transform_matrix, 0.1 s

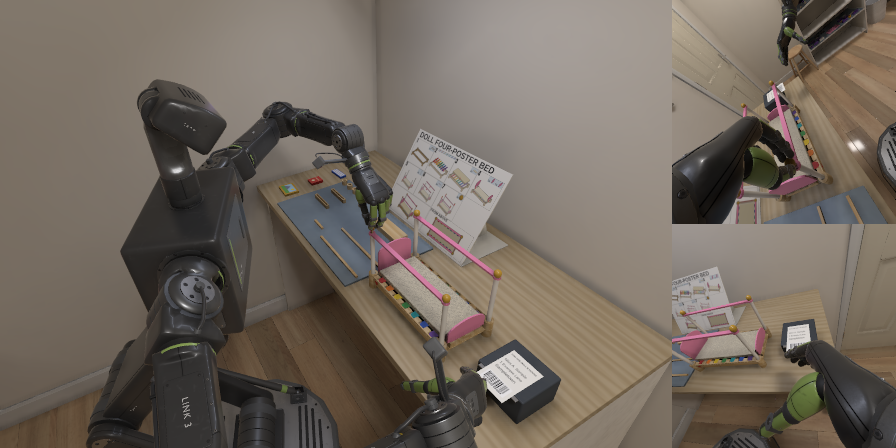R 448 -287 180, -25 71 -66, 97 18 -18, 96, tips 15 -12 123, 21 106 124, 4 106 125, -13 107 122, -28 104 102. L 406 154 223, 2 -4 -100, -45 89 -4, 7, tips 15 -33 125, 23 -54 125, 7 -56 126, -10 -41 62, -21 -40 56. Base. Camera 271 -718 839, 4 82 -57, 99 -10 -7
right matrix: 0.004 0.967 -0.255 0.448 0.681 0.184 0.709 -0.287 0.732 -0.176 -0.658 0.180; gripper: 0.096; thumb: 0.015 -0.012 0.123; index: 0.021 0.106 0.124; middle: 0.004 0.106 0.125; ring: -0.013 0.107 0.122; little: -0.028 0.104 0.102
left matrix: -0.891 -0.454 0.019 0.406 -0.454 0.890 -0.037 0.154 0.000 -0.041 -0.999 0.223; gripper: 0.007; thumb: 0.015 -0.033 0.125; index: 0.023 -0.054 0.125; middle: 0.007 -0.056 0.126; ring: -0.010 -0.041 0.062; little: -0.021 -0.040 0.056
base: 0.000 0.000 0.000

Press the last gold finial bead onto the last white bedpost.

left matrix: -0.891 -0.454 0.019 0.406 -0.454 0.890 -0.037 0.154 0.000 -0.041 -0.999 0.219; gripper: 0.000; thumb: 0.015 -0.037 0.124; middle: 0.006 -0.052 0.124
